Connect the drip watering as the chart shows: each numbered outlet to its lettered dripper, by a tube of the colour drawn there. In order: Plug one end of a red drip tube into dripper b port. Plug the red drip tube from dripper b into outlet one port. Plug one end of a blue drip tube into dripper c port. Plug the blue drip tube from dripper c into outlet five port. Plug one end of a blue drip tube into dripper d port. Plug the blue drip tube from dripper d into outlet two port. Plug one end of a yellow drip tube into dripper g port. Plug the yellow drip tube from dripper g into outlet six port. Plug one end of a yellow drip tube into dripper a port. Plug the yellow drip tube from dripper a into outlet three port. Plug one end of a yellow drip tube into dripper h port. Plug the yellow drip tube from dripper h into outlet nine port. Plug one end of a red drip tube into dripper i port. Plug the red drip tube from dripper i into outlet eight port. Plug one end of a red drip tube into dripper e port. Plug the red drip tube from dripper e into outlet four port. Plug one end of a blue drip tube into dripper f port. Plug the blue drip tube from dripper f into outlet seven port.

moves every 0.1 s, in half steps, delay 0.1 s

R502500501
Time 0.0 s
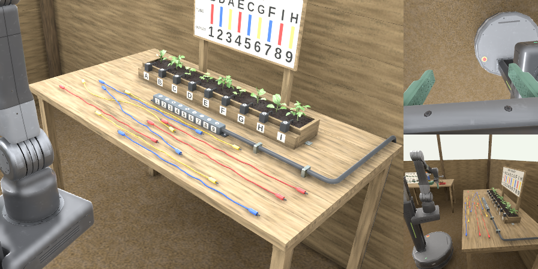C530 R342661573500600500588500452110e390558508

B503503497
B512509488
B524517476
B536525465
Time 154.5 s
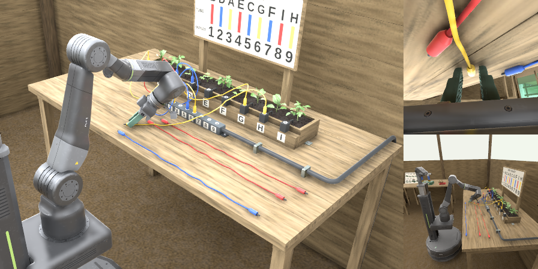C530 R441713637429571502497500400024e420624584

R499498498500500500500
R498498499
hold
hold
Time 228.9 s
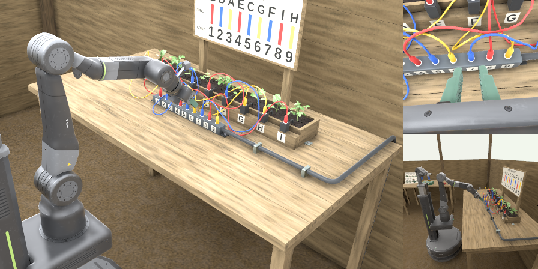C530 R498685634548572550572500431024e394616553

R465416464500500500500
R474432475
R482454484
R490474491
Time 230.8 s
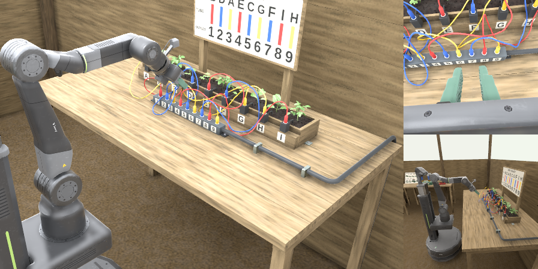C530 R491667626548572551572500431024e386616545

hold
hold
hold
hold
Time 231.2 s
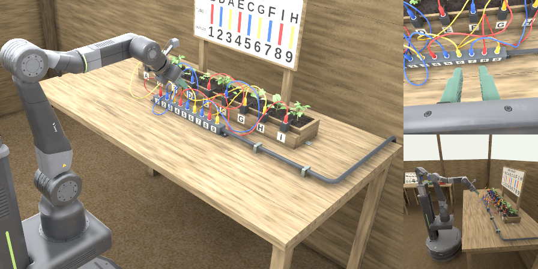C530 R491667626548572551572500431024e386616545

done
